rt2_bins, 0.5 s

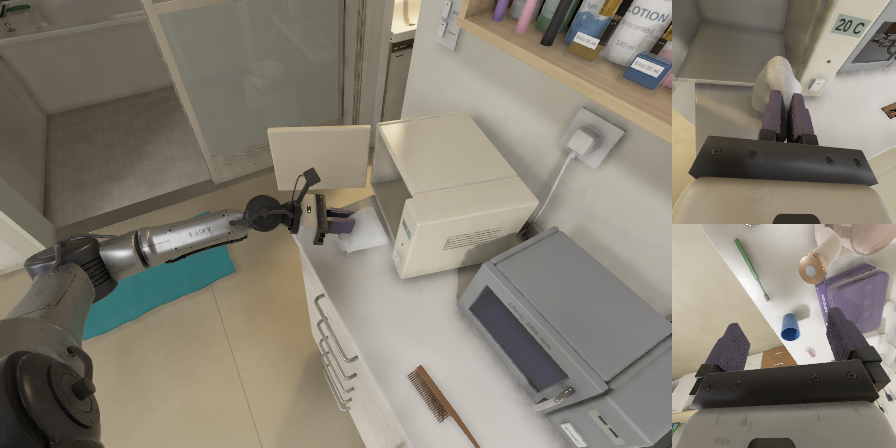R 360 -506 294, 0 0 -100, 88 -47 0, 94. L 517 370 98, 78 -58 -24, -59 -81 2, 12. Base. Head 49 52. Camera 210 57 644, 41 47 -78, 75 -66 0

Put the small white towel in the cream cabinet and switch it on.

0 128 128 128 128 128 128 0 150 161 139 108 98 117 236 128 128 128 128 128
